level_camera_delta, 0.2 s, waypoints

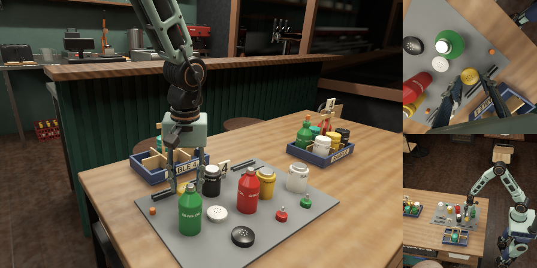R -29 347 528, 1 99 10, -100 1 1, 48. Base. Camera 416, 1 37 93, 100 -2 0

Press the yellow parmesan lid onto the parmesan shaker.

R525455505499500501488 B500500500
